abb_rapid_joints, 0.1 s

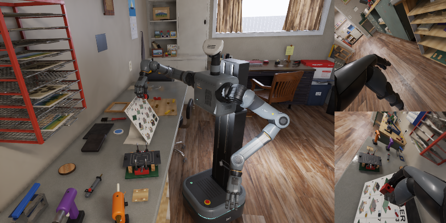R joints 6 86 19 132 99 -77 14, 458 -272 1073, -8 2 -100, 83 55 -5, 14, tips 17 32 123, 25 62 125, 6 62 124, -14 60 121. L joints -53 37 -9 116 -21 -43 84, 240 435 634, 0 0 -100, -71 -70 0, 96, tips 17 13 122, 29 -106 123, 6 -107 125, -18 -107 121. Torso joints 603. Base. Camera 902 1078 1568, -38 -83 -41, -90 43 -4
T_ROB_R: MoveAbsJ [6.0,86.0,18.8,132.1,99.5,-76.8,13.6], vmax, fine, tool0;
T_ROB_R: g_MoveTo 13.9;
T_ROB_R: Set_thumb [17.1,31.7,123.3];
T_ROB_R: Set_index [24.9,62.4,124.7];
T_ROB_R: Set_middle [5.6,61.8,124.0];
T_ROB_R: Set_ring [-13.8,60.2,121.3];
T_ROB_L: MoveAbsJ [-52.6,37.0,-9.4,116.2,-21.0,-42.8,84.1], vmax, fine, tool0;
T_ROB_L: g_MoveTo 96.0;
T_ROB_L: Set_thumb [16.9,12.7,121.9];
T_ROB_L: Set_index [29.1,-106.0,123.5];
T_ROB_L: Set_middle [5.6,-106.9,124.6];
T_ROB_L: Set_ring [-18.0,-107.0,121.0];
Set_torso [603.1];
Set_base [0.0,0.0,0.0];

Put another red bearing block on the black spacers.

T_ROB_R: MoveAbsJ [24.7,87.8,-1.2,130.8,99.3,-71.9,15.2], vmax, fine, tool0;
T_ROB_R: g_MoveTo 0.1;
T_ROB_R: Set_thumb [20.9,62.9,109.4];
T_ROB_R: Set_index [22.9,43.5,117.6];
T_ROB_R: Set_middle [5.6,54.4,121.0];
T_ROB_R: Set_ring [-12.8,53.9,118.8];
T_ROB_L: MoveAbsJ [-52.6,37.1,-9.4,116.2,-21.0,-42.8,84.1], vmax, fine, tool0;
